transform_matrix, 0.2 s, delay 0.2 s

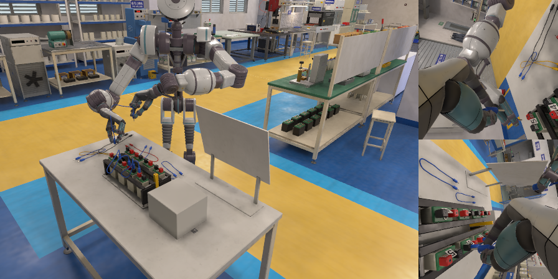R 754 -273 232, 65 0 -76, 10 99 9, 0, tips 21 45 153, 25 72 154, 9 56 79. L 694 -173 355, 45 -49 -75, 63 77 -12, 0, tips 22 -43 153, 24 -70 155, 9 -55 79. Base. Camera 2136 180 920, -90 3 -44, 2 100 3
right matrix: -0.751 0.105 0.652 0.754 0.136 0.991 -0.002 -0.273 -0.647 0.087 -0.758 0.232; gripper: 0.000; thumb: 0.021 0.045 0.153; index: 0.025 0.072 0.154; middle: 0.009 0.056 0.079
left matrix: -0.632 0.630 0.452 0.694 0.414 0.767 -0.490 -0.173 -0.655 -0.123 -0.745 0.355; gripper: 0.000; thumb: 0.022 -0.043 0.153; index: 0.024 -0.070 0.155; middle: 0.009 -0.055 0.079
base: 0.000 0.000 0.000

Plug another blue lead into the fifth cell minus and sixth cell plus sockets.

right matrix: -0.745 0.103 0.659 0.778 0.153 0.988 0.019 -0.273 -0.649 0.115 -0.752 0.202; thumb: 0.024 0.057 0.150; index: 0.026 0.061 0.150
left matrix: -0.591 0.683 0.429 0.756 0.461 0.722 -0.516 -0.148 -0.662 -0.107 -0.742 0.319; thumb: 0.024 -0.055 0.150; index: 0.026 -0.057 0.151
